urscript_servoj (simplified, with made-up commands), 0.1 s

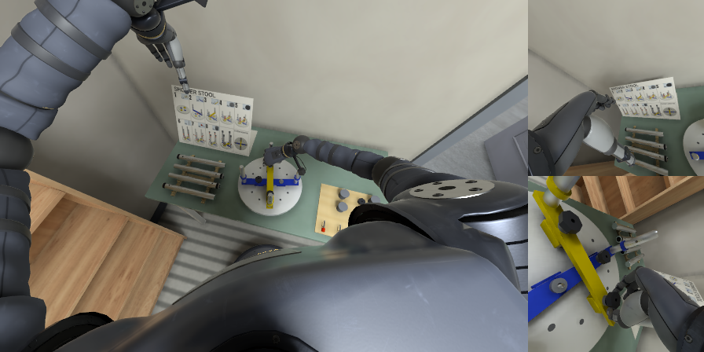R joints 29 40 -57 74 86 -35 -87, 532 -208 87, 37 -4 -93, 10 100 0, 14, tips 13 26 124, 16 67 126, 7 44 69, -10 40 62, -22 41 56. L joints 87 17 -67 91 52 -97 63, 603 24 540, 0 0 -100, -100 0 0, 96, tips 15 12 123, 21 -106 124, 4 -106 125, -13 -107 122, -28 -104 102. Torso joints 845. Base. Head -20 62. Camera 111 -22 820, 44 -16 -88, -34 -94 0
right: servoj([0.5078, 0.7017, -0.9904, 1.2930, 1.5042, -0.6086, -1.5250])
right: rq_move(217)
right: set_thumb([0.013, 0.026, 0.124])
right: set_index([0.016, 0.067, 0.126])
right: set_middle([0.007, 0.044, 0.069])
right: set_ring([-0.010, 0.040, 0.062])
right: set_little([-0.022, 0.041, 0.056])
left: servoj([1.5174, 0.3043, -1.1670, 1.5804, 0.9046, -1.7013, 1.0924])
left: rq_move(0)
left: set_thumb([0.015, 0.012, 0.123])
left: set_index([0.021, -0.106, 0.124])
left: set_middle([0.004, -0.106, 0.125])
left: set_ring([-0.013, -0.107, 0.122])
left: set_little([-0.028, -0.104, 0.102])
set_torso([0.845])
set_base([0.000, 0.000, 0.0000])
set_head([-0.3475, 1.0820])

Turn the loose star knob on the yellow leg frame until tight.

right: servoj([0.5058, 0.7025, -0.9876, 1.2939, 1.5108, -0.6090, -1.5285])
right: rq_move(212)
right: set_thumb([0.017, 0.023, 0.124])
right: set_index([0.014, 0.069, 0.125])
right: set_ring([-0.010, 0.040, 0.061])
right: set_little([-0.021, 0.041, 0.055])
left: servoj([1.5172, 0.3047, -1.1669, 1.5817, 0.9045, -1.7017, 1.0931])
set_base([0.000, 0.000, 0.0002])
set_head([-0.3451, 1.0812])
